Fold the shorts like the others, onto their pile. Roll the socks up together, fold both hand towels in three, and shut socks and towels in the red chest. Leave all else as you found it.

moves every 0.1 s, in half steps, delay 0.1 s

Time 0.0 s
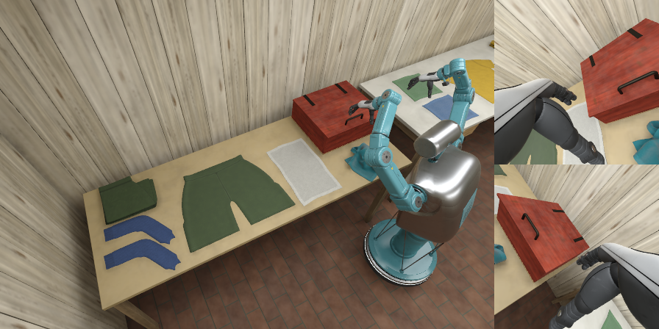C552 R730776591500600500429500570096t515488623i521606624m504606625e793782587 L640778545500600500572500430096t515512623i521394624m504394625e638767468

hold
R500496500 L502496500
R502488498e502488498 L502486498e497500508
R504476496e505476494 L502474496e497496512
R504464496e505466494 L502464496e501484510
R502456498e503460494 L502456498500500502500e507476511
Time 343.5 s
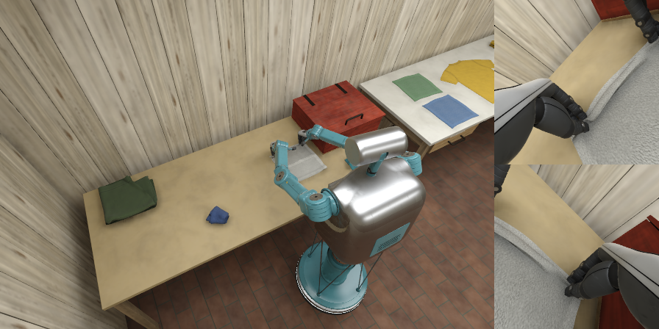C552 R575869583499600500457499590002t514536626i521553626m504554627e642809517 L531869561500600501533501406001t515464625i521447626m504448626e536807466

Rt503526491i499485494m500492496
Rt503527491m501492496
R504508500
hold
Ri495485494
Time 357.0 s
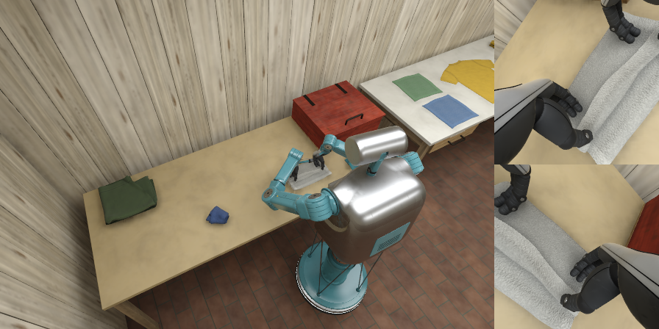C552 R596865531518591462461542582035t515521624i522572626m504571626e664829505 L555865512509591460521458412036t515479624i521428625m504428625e520817447

R510494481 L510494483
R510490481 L508490481
R510488479 L508488479
R510482479 L510482479
R510478479 L512478479
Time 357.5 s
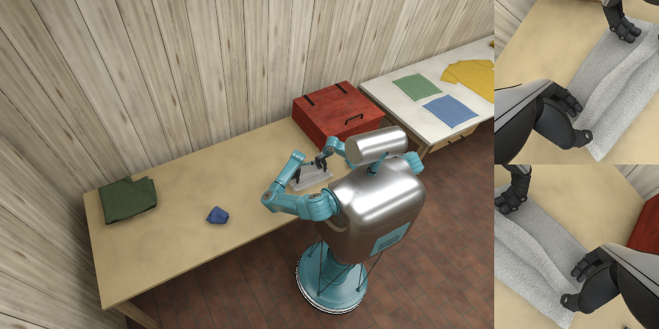C552 R599863526518591462461542582035t515521624i521572625m504572626e666830503 L558863507510591460521459412036t515479624i521428625m504428625e518819444

R507484487 L507486487
hold
L500500500
hold
hold
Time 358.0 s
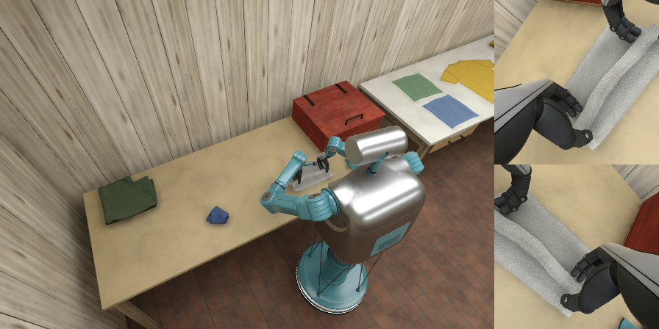C552 R600860523518591462461542582035t515521624i521572625m504572626e667831502 L559860504510591459521458412036t515479624i521428625m504428625e518819443

hold
R496500504504500500500 L497500506504500500500
R493500507508500503500 L497500510508498503500
R491500511511500507500 L495500514512498503500
R491500511515500507500 L495500516516498503500
R491500511515500507500 L495500516518498504500
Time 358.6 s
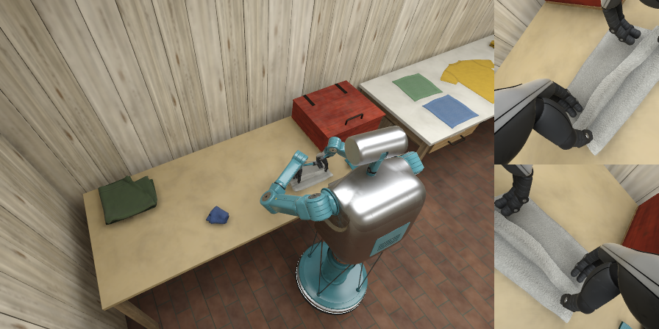C552 R599860525516593466460537584035t515521624i521572625m504572626e668831502 L559860506509593464522463410036t515479624i521428625m504428625e518819443

R491502511515500507500 L495500514516498505500
R493502511515500507500 L495502512516498505500
R493502509515500507500 L495502512518498504500
R493502507515500507500 L495504510518498504500
R495506508515500507500 L495506508516498505500
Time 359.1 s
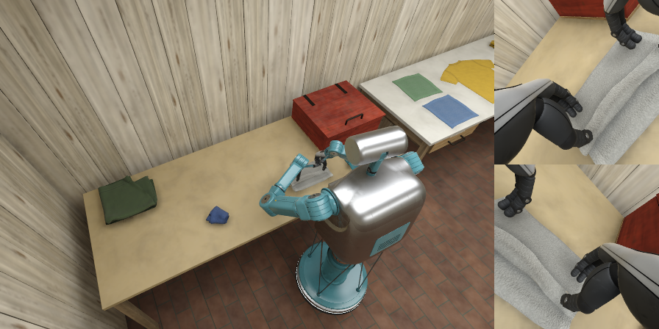C552 R597860528510598480458522588035t515521624i521572625m504572626e670832501 L557860510506598479525479406036t515479624i521428625m504428625e516820439

R497514508515500507500 L497514508516500505500
R497522506515500507500 L497522506516500503500
R498524504513500507500 L498524504514500503500
R498522502512498505500 L498522502512500503500
R500514502 L500514502
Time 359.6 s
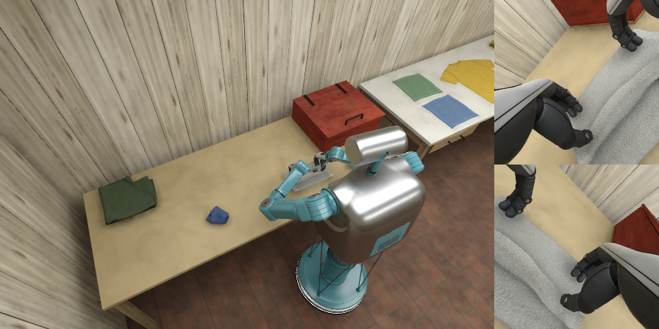C552 R595864531503600494457507590035t515521624i521572625m504572626e674833498 L556864513502600493527493404036t515479624i521428625m504428625e516823435

R500506500502500502500 L500506500
Lt500499500
hold
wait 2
R500502500 L500502500
Rt500501500 L500504500
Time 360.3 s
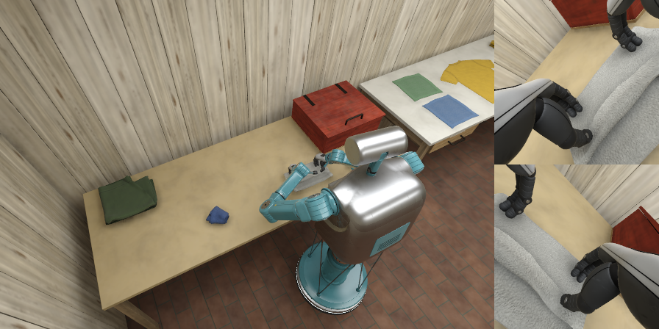C552 R595866531502600497457503590036t515521624i521572625m504572626e676834497 L556866513501600496527496404035t515478624i521428625m504428625e516824433

hold
L500502500
R500502500t499501501 L500504500t500500501
hold
L500504500
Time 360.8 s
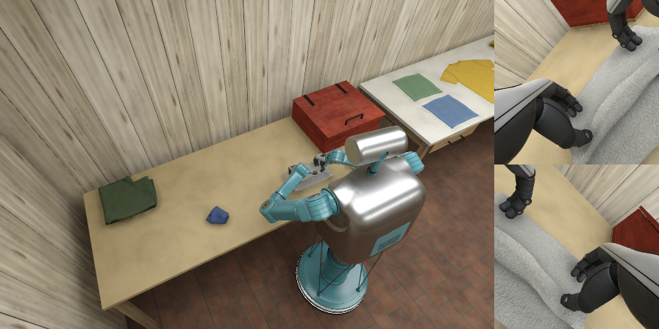C552 R595867531502600497457503590035t515522625i521572625m504572626e676834497 L556867513501600496527496404036t515479625i521428625m504428625e516824433

R500502500
hold
Rt500500499 Lm500501500
Rm501501499 Lt500500499
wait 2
R500504502496500498500 L500504500498500500500i500500501
R500506502492500495500 L500504502494500499500
L500504502
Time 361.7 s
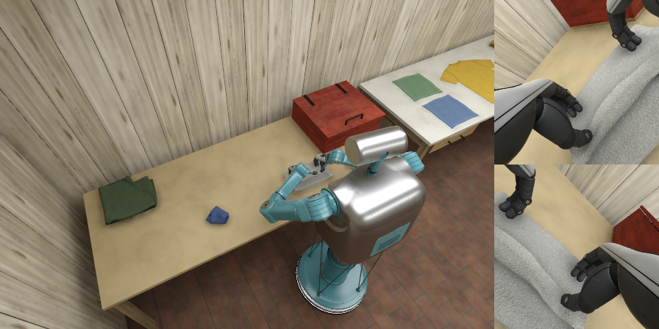C552 R595867531502600496457505590035t515522624i521572625m505572625e675834497 L556867513501600496527495404035t515478624i521428625m504428625e517824433

Rm500500501
hold
Ri501500501m499500501 Lt501499500
Li500500499m499500500
Rt500499500
R500504500t500497500i500503500m500503500 Lt501502501i500497500m500497501
R500504498t500490500i500510500m500510500 L500504496t501509501i500490500m500490501
R502506496500502502500t500483500i500518500m500517500 L501504494t501516500i500482499m500482500
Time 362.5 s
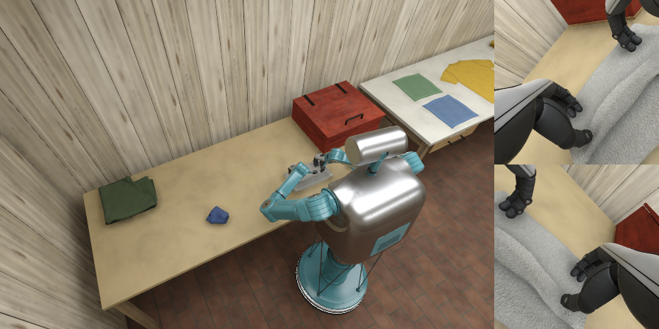C552 R595867531503600494457507590036t515521624i521572626m504572625e674834498 L556867513502600494526493404036t515479624i521428625m504428625e517824434

R505506494t501476499i500524498m500524499 L501506492t501523499i500476499m500476499
R505504494t501473498i500528497m500527498 L501504494502500500500t500528497i500472497m500472497
R502504496500500500500t500484499i500526495m500526497 L501504494t500526496i500475496m500474496
R503504494t500496500i500518495m500519497 L501504494t499508500i500483496m501482497
R505504494502500500500t500503501i500509497 L501502494500500500500t499496502
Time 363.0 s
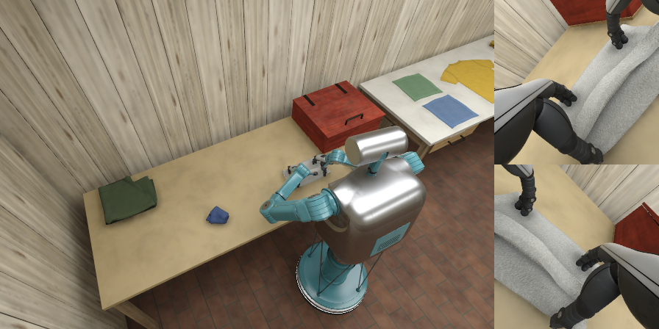C552 R596867529502600494458506590096t516490623i521606623m504605624e676834496 L556868511501600495526495404096t516511623i521394623m504394623e517824432

R505504494i500501500m501502500 L501500494i500499500m500498500
R503502494t500502501i500496502m501497501 L503500494t500495501i500504502m500503502
R503502494i500493503m500493502 L503502494502500500500i500508503m500506502
R503502492i500492503m500491502 L501502492i500511504m500509503
R503502492500500500500i500491503m500490503 L501502492i500510503m500509502
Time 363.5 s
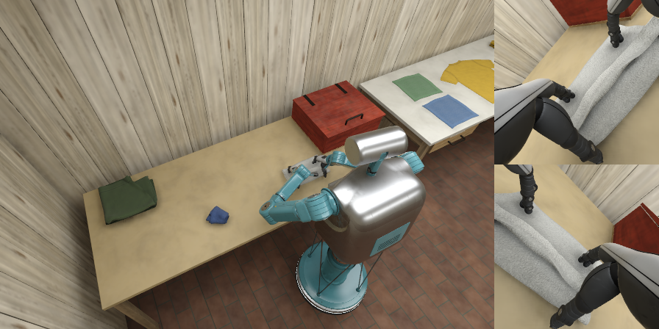C552 R597868528502600496458505590096t515493624i521611622m505612622e677835495 L557868510501600496527496404096t515507624i521390623m504388623e516825431

R503502492i500491503m500491503 L503502494i500509502m500509502
R505502492i500492503m500492502 L503502494i500507501m500508501
R505504492i500494502m500493501 L503502492m500506501
R505504492i500495501m500494501 L503502492m500505501
R503504492 L503502492500500500500
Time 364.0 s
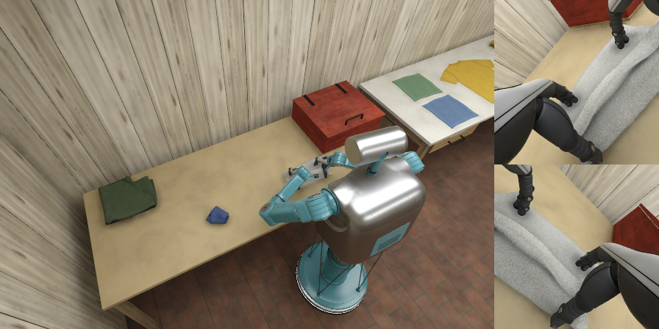C552 R597867526501600496458504590093t515494625i521601626m504601625e678835494 L557868508501600497527496404091t515507624i521402625m504400625e516825429

R503504492500500500500 L503504492
R503504492m500497500 L503504492i501500500
R505504494i500499500 L503502494m500501500
R504504496m499498500 L500502496i501499500
Rm499499500
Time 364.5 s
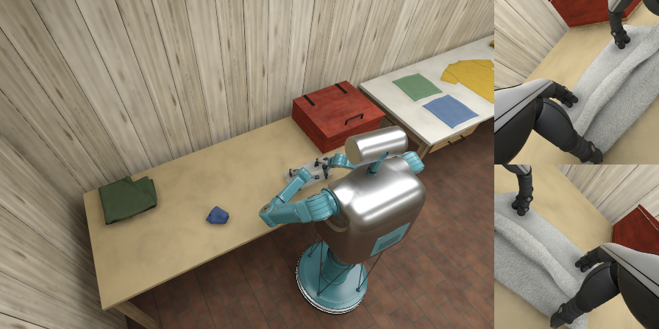C552 R598867525501600497457503590090t515494625i521598626m504598626e679836493 L558868506501600497527497404090t515507624i521402625m504401626e516825428

hold
Ri500500499m500500499 Li500499500m499501500
hold
Rm500501500
Rt500501499i500495500m500496500 Lt500496500i500503500m500503500
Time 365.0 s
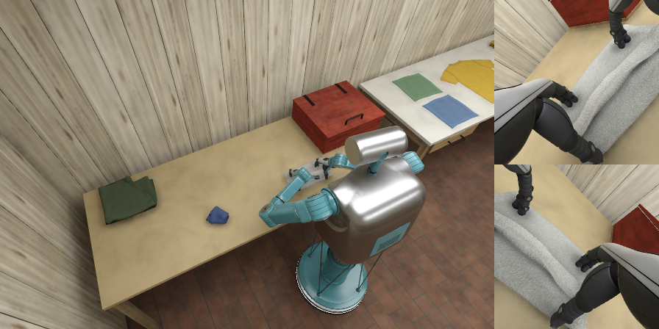C552 R598867525501600497457503590090t515494625i521599625m504599625e679836493 L558868506501600497526497404091t515507624i521401625m504400625e516825428

R500500500t500507500i500490501m500490501 L500500500t500491500i500508500m500508500
R500496500t500511500i500485501m500487501 L500496500500500500500t500487500i500512500m500512500
R500492500502500500500t500511500i500486501m500487501 L500492500502500500500t500488500i500512500m500512500
R500488500t500510500i500488500m500488500 L500490500t500488500i500512500m500512500
R500486502502500500500t500510500i500489500m500488500 L500486502502500502500t500488500i500512500m500512500
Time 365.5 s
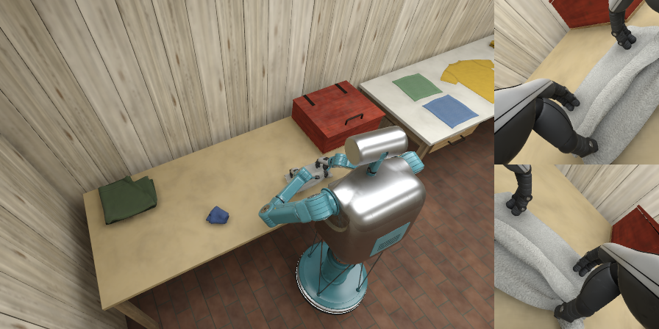C552 R598867525501600498457503590067t516504625i521585626m504586626e679836494 L558867506501600498526498404067t515494624i521413625m504411625e515825428

R498484504504500502500t500510500i500488500m500487500 L498484504504500502500t500489500i500512500m500512500
R498488504504500502500t500509500i500487500m500487500 L498488504504500500500t500490500i500512500m500512500
R497492506504500500500t500510500i500494500m500494500 L498492504504500500500t500491500i500511500m500512500
R497496508502500500500t500510500i500495500m500495500 L497494506t500491500i500506500m500505500
R495498510i500498500m500499500 L497496510t500497500i500504500m500505500
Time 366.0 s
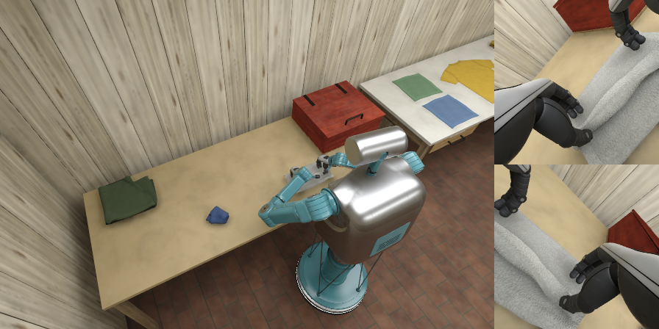C552 R598863526500600501457499590033t515520625i521568626m504568626e679835494 L557863507500600501526501404029t515476624i521433626m504432625e515825428

R495498512t500506499i500493499m500495499 L497498512t500496500
R493498513t500502500i500499500m500498500 L495498514t500497499i500504499m500502499
R493498515t500504499i500497499m500498499 L493498515t501489498i499508498m500504499
R492498517t500502500i500502500m500501500 L494498518t500499500i500499500m500501500
R492500519 L494498518m500500501
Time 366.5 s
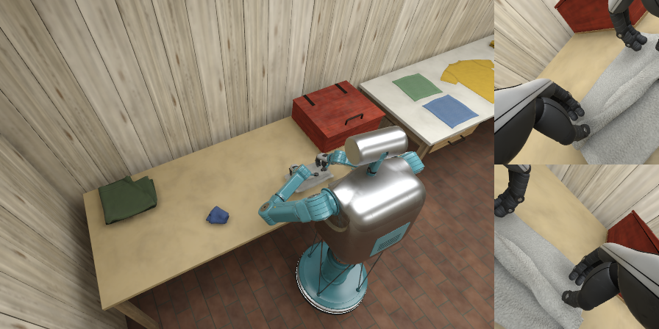C552 R596863529500600501457499590021t516528624i521563625m504564625e677835496 L556863511500600501526501404014t516467623i521440624m504437625e515824430

R492500517 L494500518
R493500515 L495500516m500499500
R493500515 L495500514
R495500514 L495500512
R495500512 L497502510
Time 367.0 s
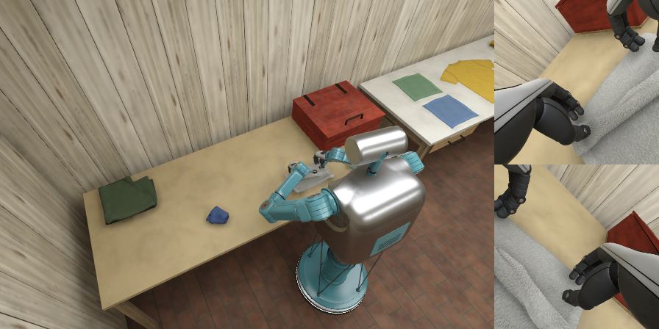C552 R594863533500600501457500590021t516528624i521565625m504565625e675834498 L555863514500600501526501404020t515471624i521435625m504436625e516823433

R495504508 L497504508
R497508506 L497508506
R497512506 L497512506e498498502
R498516504 L498516504e498498502
R498516504 L498514504
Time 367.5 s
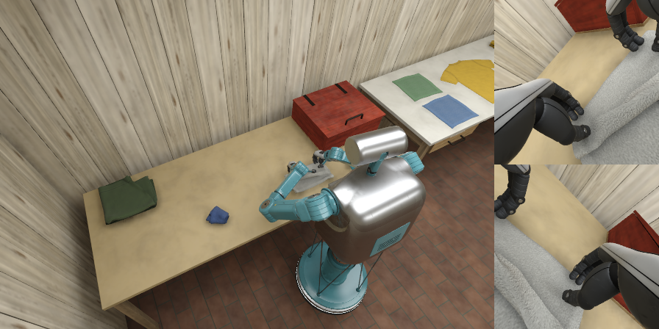C552 R593865536500600501457499590021t516528624i521565625m504565625e674833498 L554865517500600501526501404020t515471624i521435625m504435625e516823434

R500514502 L498514502
R500510502 L500512502
R498508502 L500510500
hold
Rt499501500
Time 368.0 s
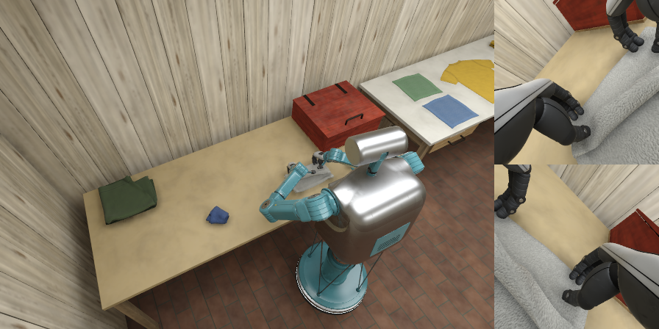C552 R593867536500600501457499590021t516528624i521565625m504565625e674834498 L554867517500600501526501404021t515472624i521435625m504435625e516823434

hold
hold
Lt500499500
R500504500 L498504500
hold
hold
L500502500
hold
hold
L498504500
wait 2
R500504500498500500500t500498500i500502500m500502500 L498506502490500499500t500501500i500498500m500498500
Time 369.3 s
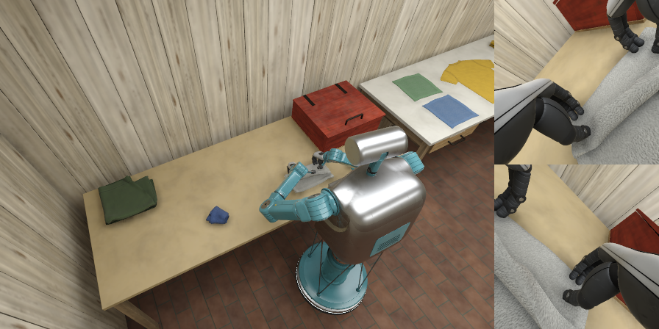C552 R593868536500600501457499590021t515529624i521565625m504565625e674834497 L554867517500600501526501404021t515471624i521435625m504435625e516823434

Rt500492500i500509500m500508500 L500508502482498496500t500507500i500493500m500492500
R502504498t500484500i500516500m500516500 L500508498t499515500i500487500m500487500
R505504494t500477499i500523499m500523499 L501506492498500500500t500523500i500481500m500481500
R505504492t500472498i500528498m500527498 L501506490t500529499i500477499m500476499
R503504494t500469497i500529497m500529498 L503506490504500500500t500532497i500482500m500482500
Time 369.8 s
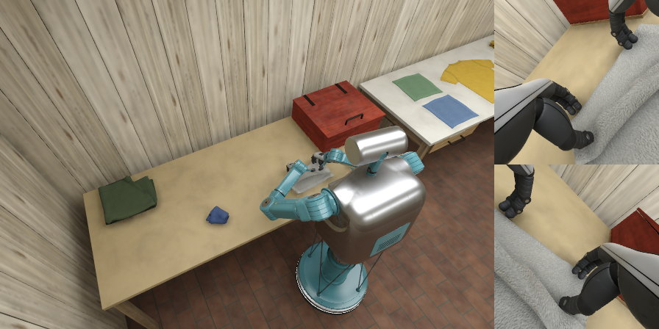C552 R593868535500600500457500590055t515513624i521583625m504583624e674834497 L554867516501600494527494404053t516486624i521418625m504418625e517823436

R502502496498500498500t500469495i500525496m500528496 L503504490506500503500t499532494i500485500m500485500
R503500494494500497500t500474493i500508500m500513500 L501504490t500528491i500490500m500487500
R502498496490500495500t500483493i500498502m500501502 L501504492i500493499m500490500
R502496498488498495500t500499499i500496502m500495503 L501502492502500500500t499509495i500495499
R500494498488498495500t499511505i500498501m500496502 L501500492t501501499
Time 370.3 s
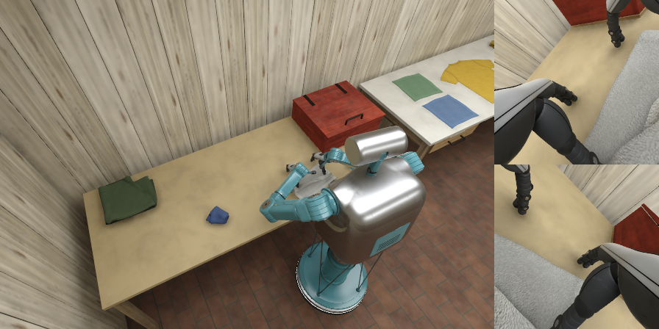C552 R594868534503600495457506590096t516473616i521607624m504610624e674834497 L554868515500600497527497404096t516527616i521397625m504394625e517824434

R500496496488500495500t499513506m500498501 L503500494t501496502
R502496496490500495500t500509504 L503500494t501492504
R502496496492500495500t500505502 L503500494t499490504
R502498496 L503500494502500500500t498490504
R503498494496500498500 L501500494t498489504
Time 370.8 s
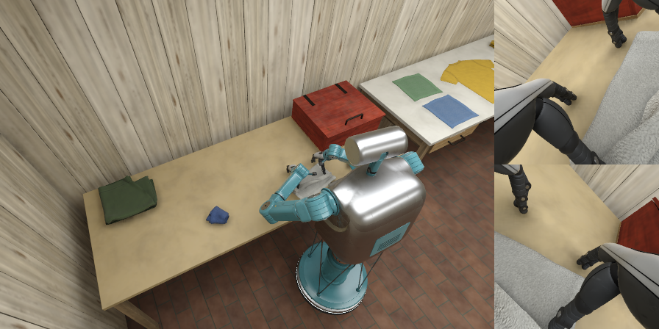C552 R595867533507599486457515589096t515487623i521606624m504607625e671833499 L555868513500600497527497404096t516520619i521394624m504394625e516824432

R503498494 L501502494t499488504
R502498496 L501502494t499489503
R503502494 L501502494t500490503
R503502494502500502500 L501502494t500491502
R503500494504500502500 L501504494t500492502
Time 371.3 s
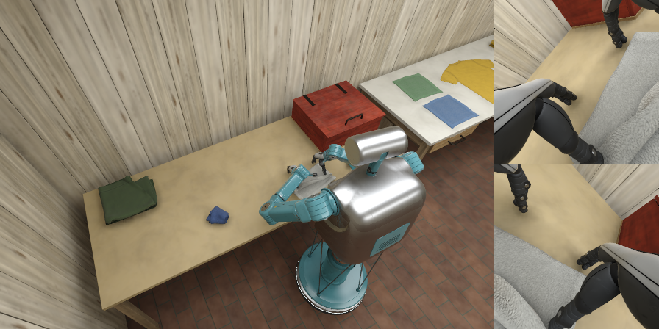C552 R595867531507599485457517589096t515487623i521606624m504607625e671833499 L555868511500600498527498404096t515510623i521394624m504394625e516824431

R505500494 L501504494t500493502
R503500492504500500500 L501504494
R503502492504500502500 L501504494
R503502494504500502500 L501506492t501497500
R503502494504500502500 L503506492t501499499
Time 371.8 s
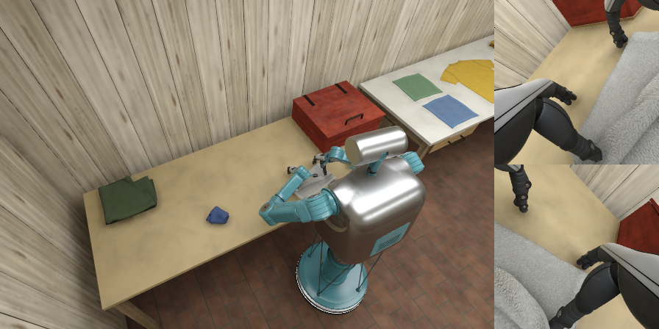C552 R596867529505599488457513589096t515487623i521606624m504607625e673834497 L556867510501600498527498404095t515504625i521394624m504394625e516825430

R503502494504500502500 L503506492t501501499
R505502492506500503500 L503504492t501503499
R505502492 L503504492498500500500t501505498
R503502494504500500500 L503504492
R502500496 L500502496496500500500
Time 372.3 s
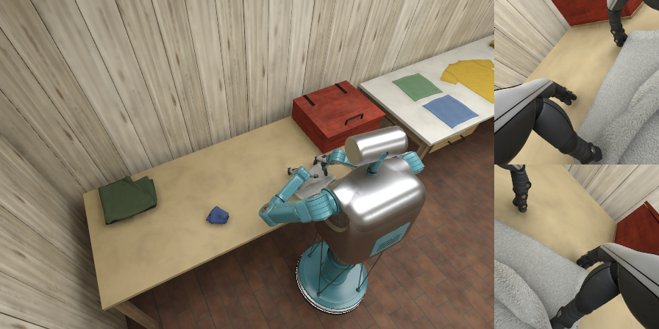C552 R597867528504600493457508590096t515487623i521606624m504607625e676835495 L556868508501600496527496404096t516505623i521394624m504394625e516825429

L500500498t501502500
hold
hold
hold
Lt500501500
hold
hold
hold
hold
Lt499501499
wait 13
R505494494511502507500t500501500i500497501m500498500 L500490500t499497502i500501500m500501500
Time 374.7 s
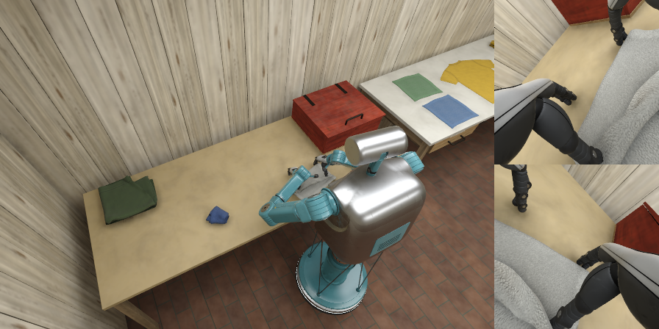C552 R597867527504600493457508590096t515487623i521606624m504607625e676835495 L556867507501600495527495404096t516507622i521394624m504394625e516825429

R511488489523502512500t500507501i500489501m500493500 L500478500t499487503i500505501m500505500
R511486485529500515500t500512501i500485501m500488500 L500468500t499489502i500506501
R509486487529500515500t500515501i500488500m500487500 L500470500i500508500m500505500
R505492488519500510500t500506500i500496500m500489500 L500486500t500496500i500506500m500505500
R505498490510500505500t500505500i500498500m500495500 Lt500496500i500505500m500505500
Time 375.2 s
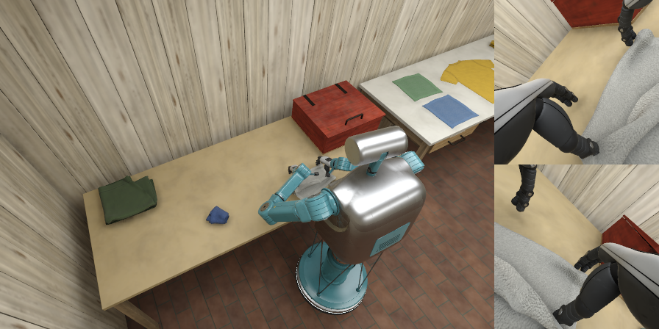C552 R599864526494599513458486590078t516500624i521591625m504595625e684837490 L556862507501600495527495404081t515496625i521402625m504399625e515824431

R503500492t500505500i500496500m500499500 L500494500t500495500i500506500m500505500
R503502490504500502500t500513500i500491500m500498500e508498499 L500484500i500506500m500505500e491490507
R503502490504500502500t500518500i500487500m500495500 L500480500498502496500t500497500i500506500m500505500
R505502492504500502500t500512500i500491500m500495500 L500482502499504494500t500497500i500506500m500505500
R505502492506500503500i500494500m500494500 L502484502499506492500i500506500m500505500
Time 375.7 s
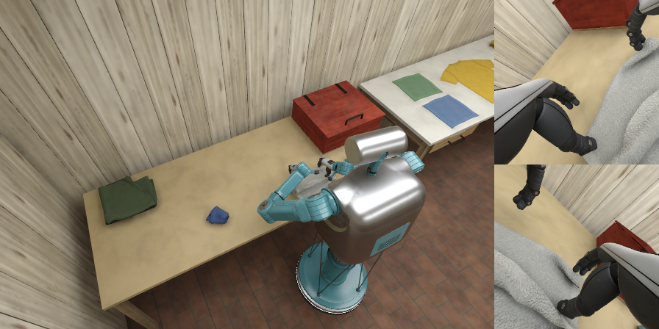C552 R600864523491598519458479589055t516514624i521581625m504588625e687837488 L556859507502600495527494404067t515491625i521411625m504407625e514822432

R505502492506500503500t499487500i500510500m500502500 L506484503499506490500t500497500i500506500m500505500
R503506494498500498500t499485500i500512500m500504500 L508486503499506490500t500497500i500505500m500505500
R500504498494500497500t500488500 L506490503t500497500i500505500m500505500
Rm500502500 L502496502t500497500i500505500m500505500
Lt500497500i500505500m500505500
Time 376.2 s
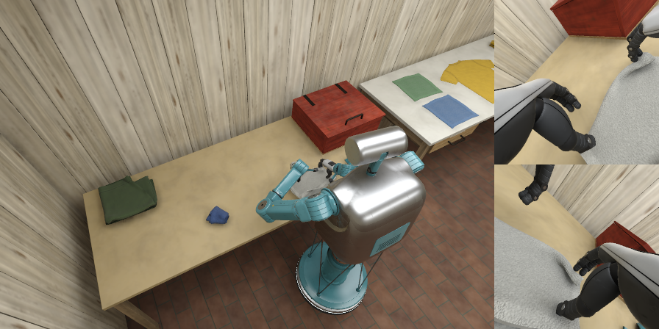C552 R601865522490598519459478588066t515507625i521588626m504588625e688837487 L558855508509599493521492403054t515487625i521420625m504415625e512821432

Rt500498500 L500500500t500497500i500505500m500505500
Lt500496500i500505500m500505500
Lt500496500i500504500m500505500
Rt500499499 Lt500496500i500504500m500505500
Lt500495500i500504500m500505500
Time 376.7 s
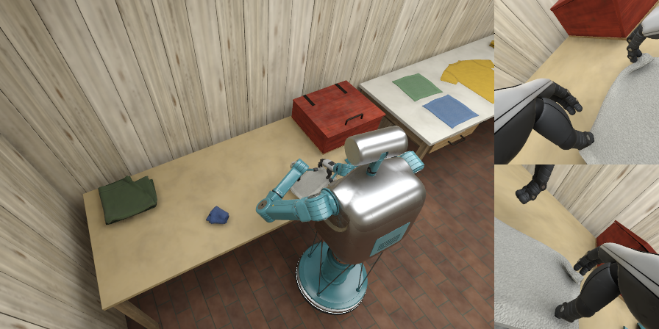C552 R601865522490598519459479588069t515504625i521588625m504588625e688837487 L558855508509599493522492403041t515482625i521428625m504423625e512821432

Lt500495500i500504500m500505500
Lt500495500i500504500m500505500
Lt500495500i500504500m500505500
Lt500495500i500504500m500505500
Rt501500501 Lt500495500i500504500m500505500
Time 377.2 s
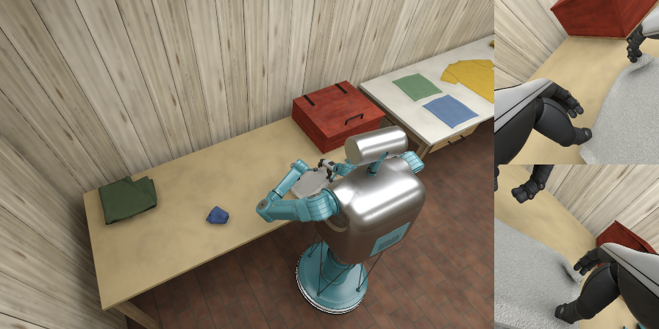C552 R601865522490598519459479588069t515504624i521588625m504588625e688837487 L558855508509599493522492403027t515475625i521434625m504431625e512821432

Lt500495500i500504500m500505500
Lt500495500i500504500m500505500
Rt500501500 Lt500495500i500505500m500505500
Lt500494500i500505500m500505500
Lt500494500i500505500m500505500
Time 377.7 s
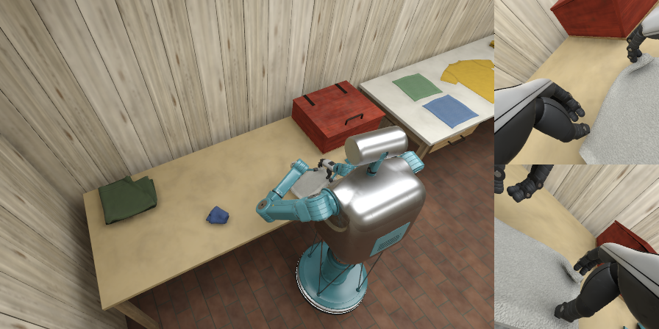C552 R601865522490598519459479588069t515505625i521588625m504588625e688837487 L558855508509599493522492403013t515467625i521441625m504439625e512821432

Lt500494500i500505500m500505500
Rm500499500 Lm500502500
R498498504t500506500i500494500m500494500 L498498500500502500500t500507500i500492500m500494500
R495494512t500511500i500489500m500488500 L496494498500504500500t500514500i500485500m500487500
R490488519t500512500i500488500m500489500 L494490497502508502500t500516500i500483500m500486500
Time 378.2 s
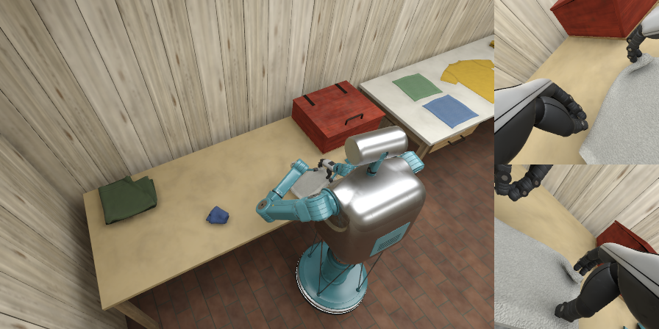C552 R600865522490598519459479588066t515506624i521587625m504587625e688837487 L558855508509599493521492403003t515462625i521445625m504442625e512820432

R488484523t500504500i500498500m500499500 L490488497502512502500
R490478523t500511498i500494499m500497499 L488486495502514502500t500506499
R490472521t501517497i500489498m500494499 L486486495504514502500
R491472515498500500500t500501500i500498500m500497500 L488484495504514502500
R493476507496502498500t500501500i500498500m500498500 L486484495502514502500
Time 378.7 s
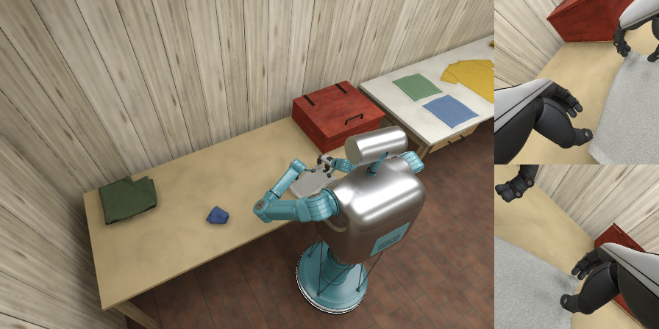C552 R598859528490598519458479588035t516524623i521572625m504575625e684836491 L555852507506600495511494401034t515478624i521428626m504429625e508818430

R496474500492502495500t499492502i500504501m500501501 L488484495502514502500
R495472493488502495500 L488486495502514500500
R493470491488504495500 L486486495502514502500
R493472489491504493500t500498500 L486484495504514502500
R493474487492504495500i500501500 L488484495504514502500
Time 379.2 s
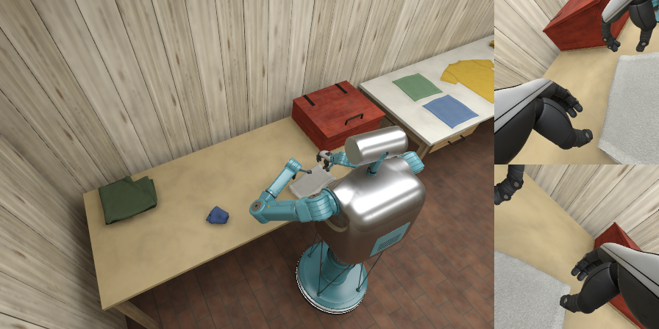C552 R596852527494599512460487591040t515519625i521574625m504575625e677836494 L552848506504600496498496400035t515478624i521428626m504428625e504814427

R493478483492504497500 L488484495502514502500
R494478481492502497500 L486484495502514502500
R492480477494502497500e473496508 L486486495502514502500
R492482473494502497500 L488486495502512502500
R493484469494502495500 L488486497502512502500
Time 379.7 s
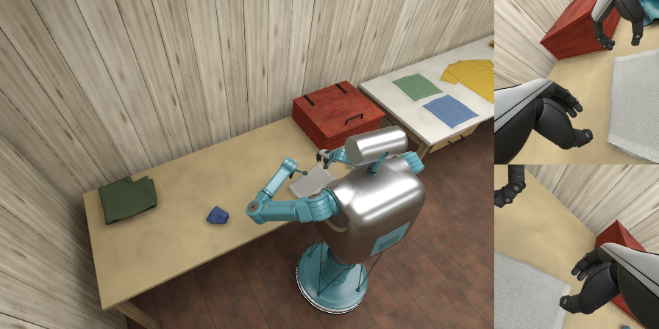C552 R595846522497600505462495592042t515518625i521575625m504575626e669835495 L548843504501600498485499401035t515478624i521428626m504428625e500810424

R495488469494502495500 L490488497502512500500
R494490473494502497500 L490492497502508500500
R497494484496502500500 L494494497502506500500
R499498494
hold
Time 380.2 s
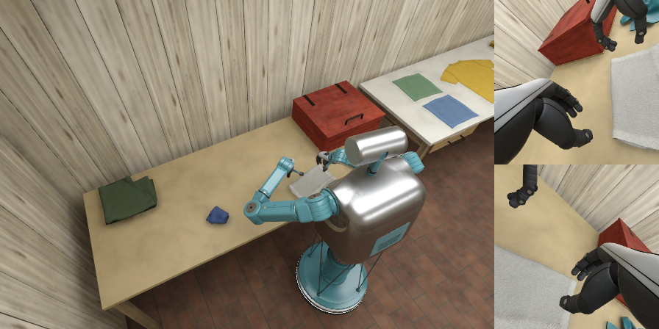C552 R593843515500600500464500593042t515518625i521575625m504575626e663836495 L546841504500600500476500403035t515478624i521428626m504428625e498807422

hold
hold
B500500497
B500499489
B501499477
B501498466
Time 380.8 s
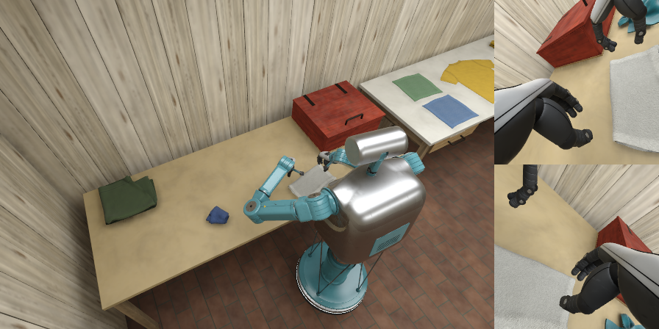C552 R595843516500600500466500594042t515518625i521575625m504575626e664836494 L548840505500600500473501404035t515478624i521428626m504428625e498807424

B501497456
B501497447
L502500500 B502497440
B502496434
B502495428
